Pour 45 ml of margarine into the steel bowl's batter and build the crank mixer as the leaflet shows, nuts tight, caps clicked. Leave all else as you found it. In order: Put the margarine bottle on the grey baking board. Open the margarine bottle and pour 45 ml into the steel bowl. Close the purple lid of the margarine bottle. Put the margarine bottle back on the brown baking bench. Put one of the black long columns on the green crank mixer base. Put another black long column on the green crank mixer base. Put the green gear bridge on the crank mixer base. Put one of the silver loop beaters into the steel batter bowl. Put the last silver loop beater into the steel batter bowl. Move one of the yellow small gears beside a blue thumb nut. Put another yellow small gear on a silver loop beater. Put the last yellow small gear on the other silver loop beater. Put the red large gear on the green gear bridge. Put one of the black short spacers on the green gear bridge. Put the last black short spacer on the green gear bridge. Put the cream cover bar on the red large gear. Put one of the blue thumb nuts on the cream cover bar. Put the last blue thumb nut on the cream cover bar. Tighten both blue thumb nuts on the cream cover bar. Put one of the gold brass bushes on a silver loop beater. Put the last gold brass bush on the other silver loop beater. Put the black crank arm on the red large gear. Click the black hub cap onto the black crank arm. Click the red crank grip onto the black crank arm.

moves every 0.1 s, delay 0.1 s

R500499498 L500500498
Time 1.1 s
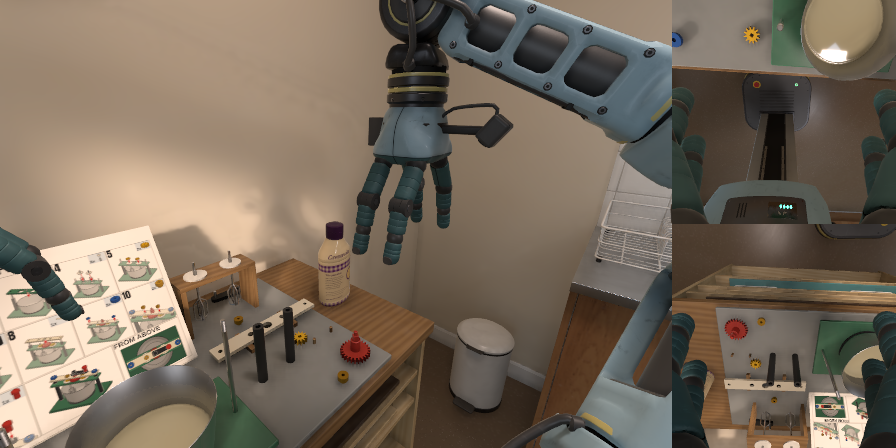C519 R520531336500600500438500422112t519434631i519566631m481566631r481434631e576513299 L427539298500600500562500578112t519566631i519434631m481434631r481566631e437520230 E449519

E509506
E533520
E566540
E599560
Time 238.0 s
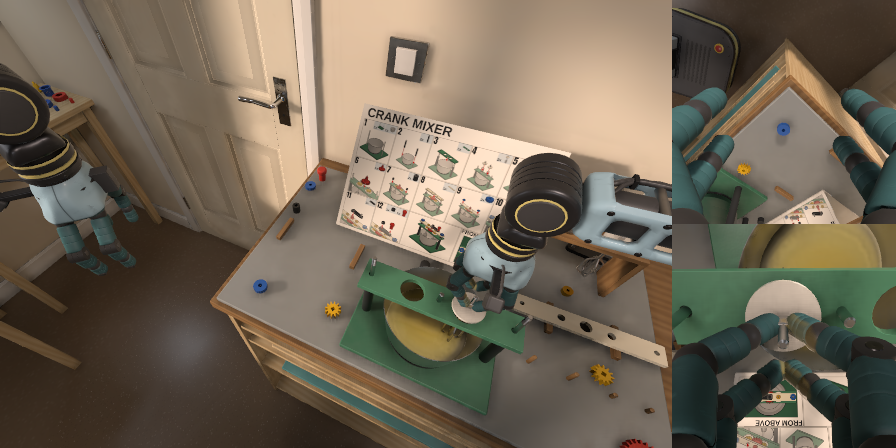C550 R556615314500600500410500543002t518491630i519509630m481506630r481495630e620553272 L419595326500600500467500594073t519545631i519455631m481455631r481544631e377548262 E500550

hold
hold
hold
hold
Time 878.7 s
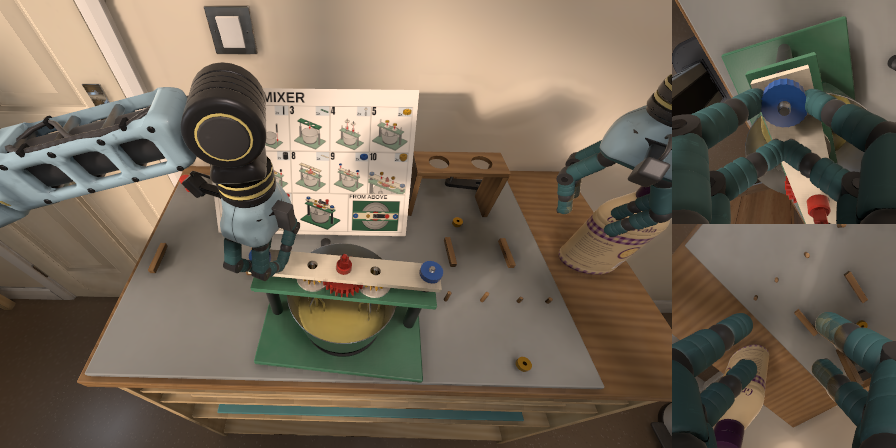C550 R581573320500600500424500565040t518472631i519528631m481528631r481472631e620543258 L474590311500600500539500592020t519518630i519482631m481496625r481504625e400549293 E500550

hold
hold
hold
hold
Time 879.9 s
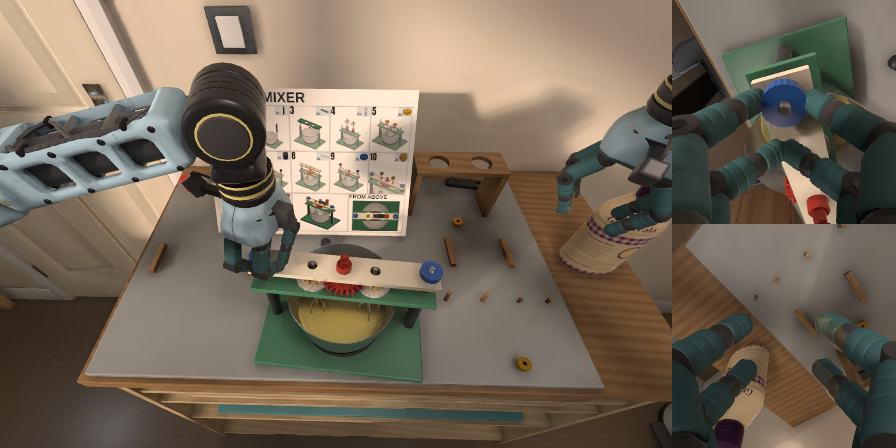C550 R581573320500600500424500565040t518472631i519528631m481528631r481472631e620543258 L474590311500600500539500592020t519518630i519482631m481496625r481504625e400549293 E500550

hold
hold
hold
hold
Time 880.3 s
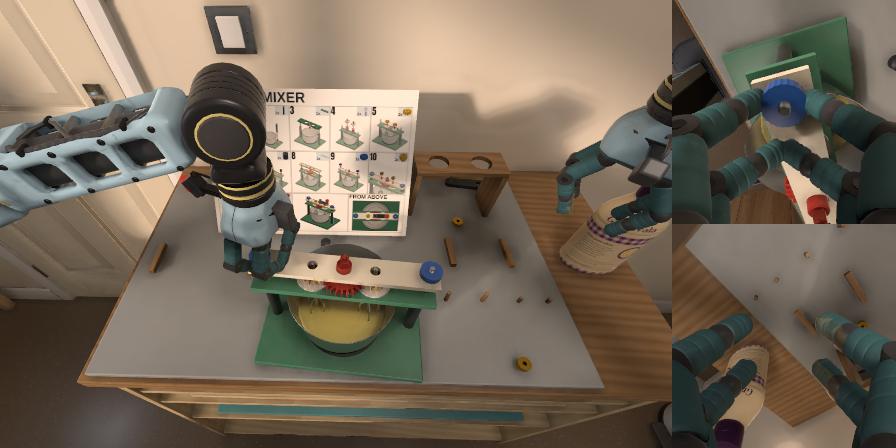C550 R581573320500600500424500565040t518472631i519528631m481528631r481472631e620543258 L474590311500600500539500592020t519518630i519482631m481496625r481504625e400549293 E500550

hold
hold
hold
hold
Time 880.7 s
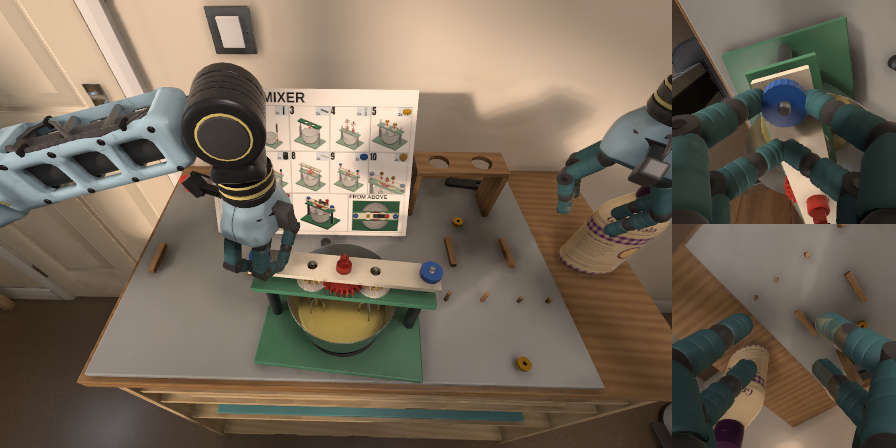C550 R581573320500600500424500565040t518472631i519528631m481528631r481472631e620543258 L474590311500600500539500592020t519518630i519482631m481496625r481504625e400549293 E500550

hold
hold
hold
hold
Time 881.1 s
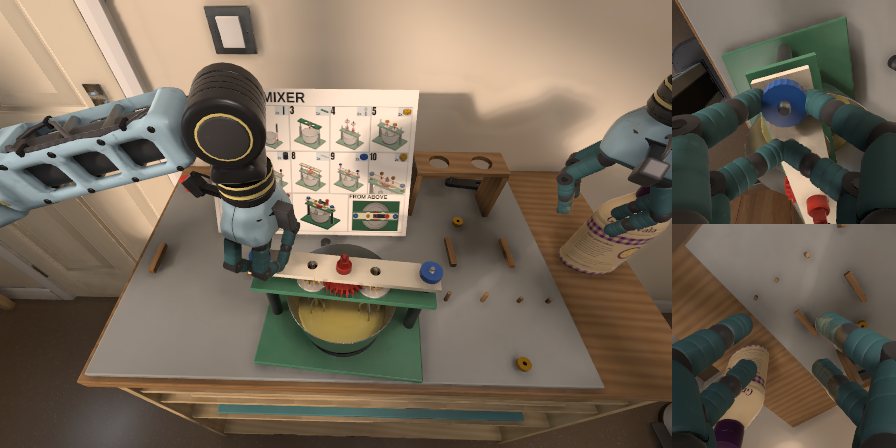C550 R581573320500600500424500565040t518472631i519528631m481528631r481472631e620543258 L474590311500600500539500592020t519518630i519482631m481496625r481504625e400549293 E500550

hold
hold
hold
hold
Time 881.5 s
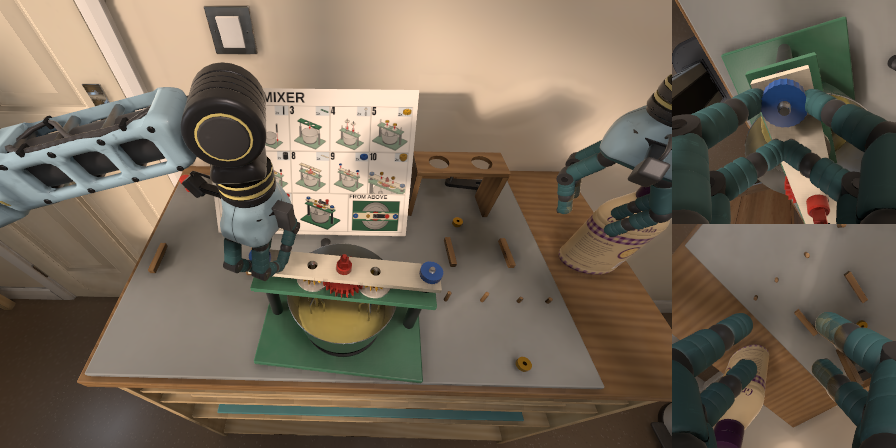C550 R581573320500600500424500565040t518472631i519528631m481528631r481472631e620543258 L474590311500600500539500592020t519518630i519482631m481496625r481504625e400549293 E500550

hold
hold
hold
hold
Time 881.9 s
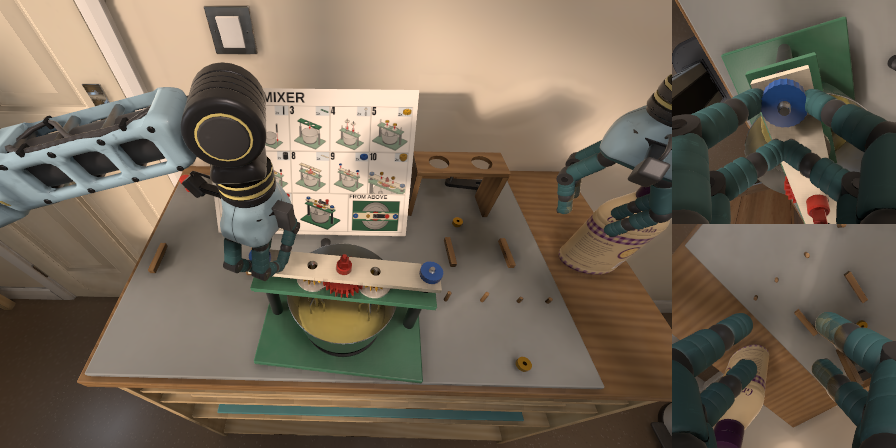C550 R581573320500600500424500565040t518472631i519528631m481528631r481472631e620543258 L474590311500600500539500592020t519518630i519482631m481496625r481504625e400549293 E500550

hold
hold
hold
hold
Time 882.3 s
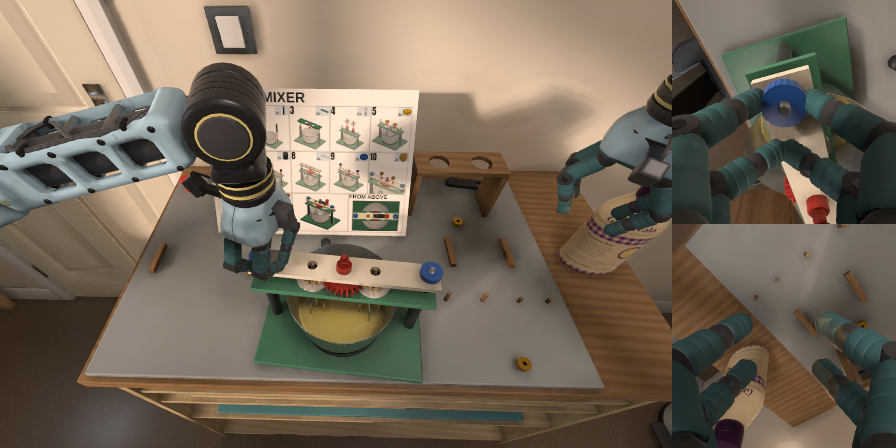C550 R581573320500600500424500565040t518472631i519528631m481528631r481472631e620543258 L474590311500600500539500592020t519518630i519482631m481496625r481504625e400549293 E500550

hold
hold
hold
hold
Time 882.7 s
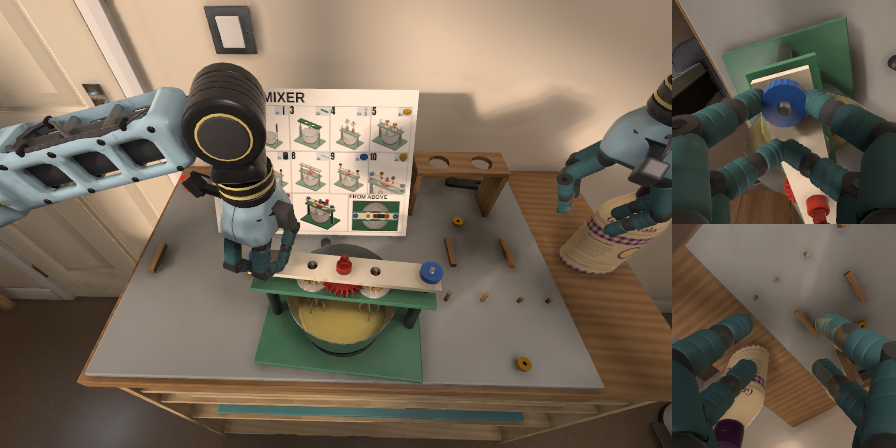C550 R581573320500600500424500565040t518472631i519528631m481528631r481472631e620543258 L474590311500600500539500592020t519518630i519482631m481496625r481504625e400549293 E500550

hold
hold
hold
hold
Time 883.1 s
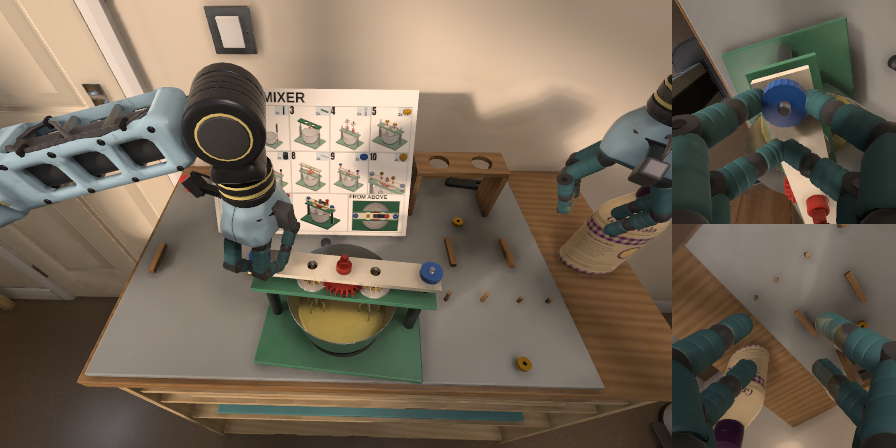C550 R581573320500600500424500565040t518472631i519528631m481528631r481472631e620543258 L474590311500600500539500592020t519518630i519482631m481496625r481504625e400549293 E500550

hold
hold
hold
hold
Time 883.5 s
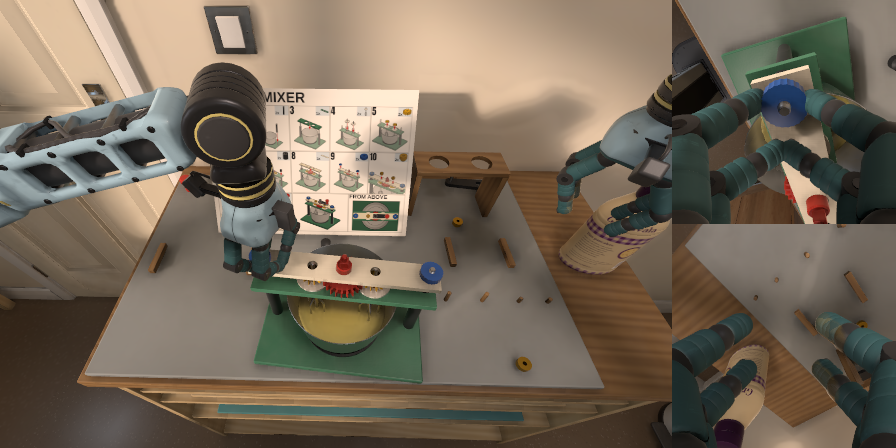C550 R581573320500600500424500565040t518472631i519528631m481528631r481472631e620543258 L474590311500600500539500592020t519518630i519482631m481496625r481504625e400549293 E500550

hold
hold
hold
hold
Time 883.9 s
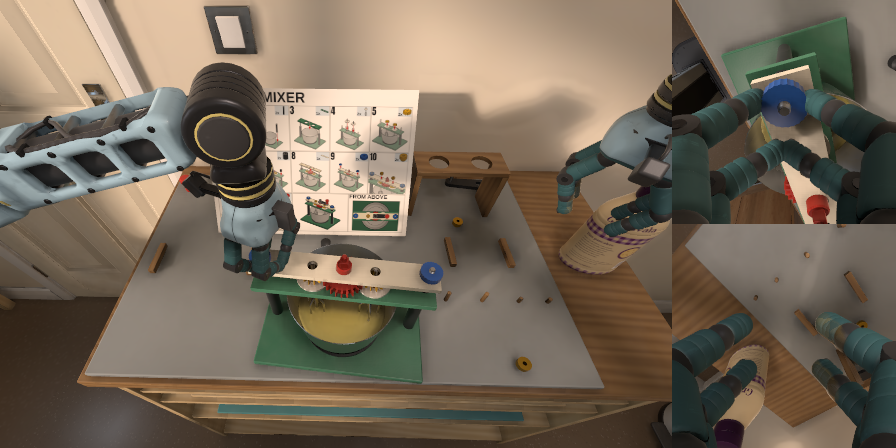C550 R581573320500600500424500565040t518472631i519528631m481528631r481472631e620543258 L474590311500600500539500592020t519518630i519482631m481496625r481504625e400549293 E500550

hold
hold
hold
hold
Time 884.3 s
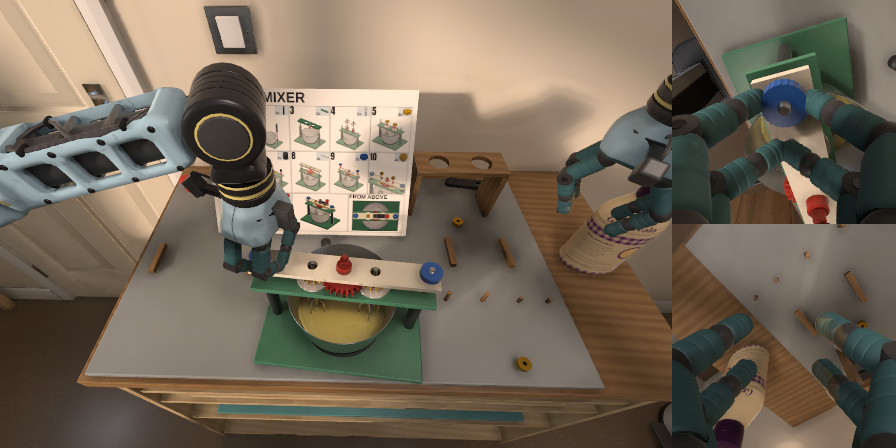C550 R581573320500600500424500565040t518472631i519528631m481528631r481472631e620543258 L474590311500600500539500592020t519518630i519482631m481496625r481504625e400549293 E500550

hold
hold
hold
hold
